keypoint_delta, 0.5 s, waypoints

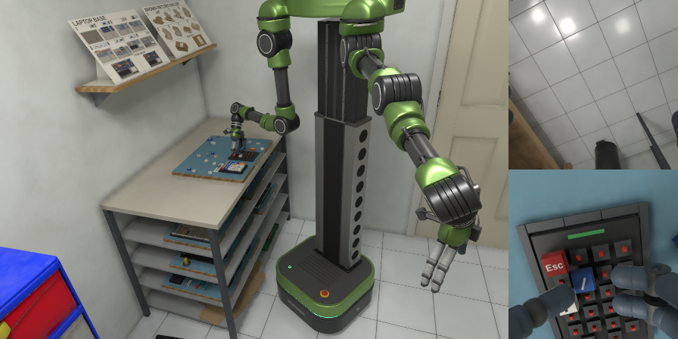R -168 855 1729, 3 100 7, 43 -7 90, 26, tips 0 -22 130, 12 21 131, -12 21 131. L 382 611 560, 0 100 1, 78 0 63, 126, tips 0 75 145, 12 -74 147, -12 -74 147. Base. Camera 906, -5 49 87, 100 10 0

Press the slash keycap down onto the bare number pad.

R501515502510502521506496512t500500500i500500500m500499500 L500500500 B500500500
